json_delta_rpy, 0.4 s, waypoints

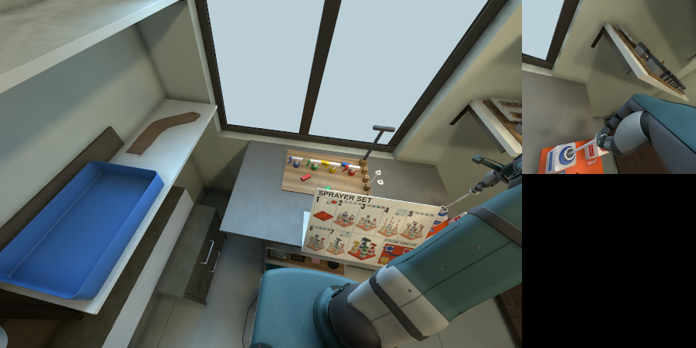R 513 -474 302, 0 0 -100, 68 -74 0, 0, tips 15 36 124, 17 55 125, 7 45 63. Base. Camera 14 187 855, 60 11 -79, 19 -98 0

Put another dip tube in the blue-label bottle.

{"arm": {"position": {"x": -0.3, "y": 3.8, "z": -74.2}, "rotation": {"roll": -2.2, "pitch": 0.1, "yaw": 2.1}, "thumb": {"thumb_x": 2.0, "thumb_y": 10.0, "thumb_z": -3.0}, "index": {"index_x": 1.6, "index_y": -8.7, "index_z": -2.9}, "middle": {"middle_x": 0.0, "middle_y": 0.1, "middle_z": 0.0}}}
